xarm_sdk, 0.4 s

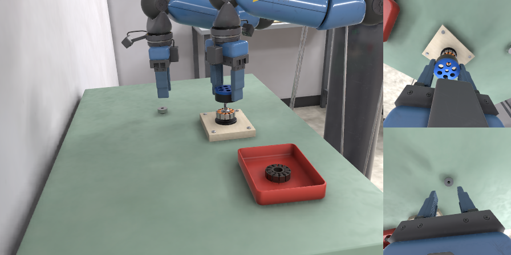R 393 -357 70, 0 0 -100, -80 -59 0, 49. L 386 -158 94, 0 0 -100, -23 -97 0, 57. Base. Camera 1083 309 376, -70 -59 -40, -62 78 -6
right.set_servo_cartesian([392.9, -356.5, 69.7, 179.9, 0.2, -53.6])
right.set_gripper_position(446)
left.set_servo_cartesian([385.6, -157.9, 93.6, -180.0, 0.1, -13.5])
left.set_gripper_position(512)
base.move(0.0, 0.0, 0.0)

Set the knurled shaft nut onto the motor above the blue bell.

right.set_servo_cartesian([392.8, -365.7, 40.9, 179.9, -0.2, -50.8])
left.set_servo_cartesian([385.6, -162.0, 68.6, -180.2, 0.0, -13.5])
left.set_gripper_position(421)
base.move(0.1, -0.1, 0.0)
